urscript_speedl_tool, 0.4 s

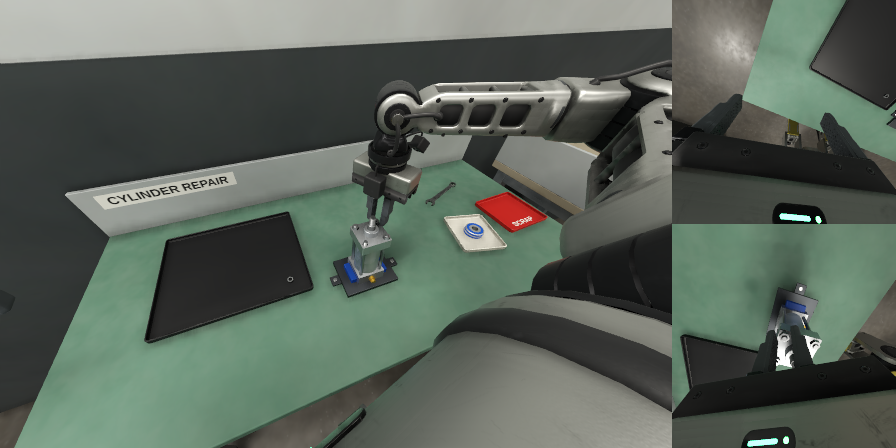R 88 318 344, 0 100 0, 77 0 -63, 20. L -409 224 77, 0 100 0, 84 0 54, 110. Base. Head -33 45. Camera 477, 0 71 71, 100 0 0

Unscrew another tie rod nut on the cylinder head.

speedl(in_tool([0.000, 0.001, 0.002, 0.00, 0.00, 0.00]), a=5) # right
rq_move(255) # right
speedl(in_tool([0.000, 0.000, 0.000, 0.00, 0.00, 0.00]), a=5) # left
rq_move(0) # left
set_base([0.000, 0.000, 0.000])
set_head([0.00, 0.00])
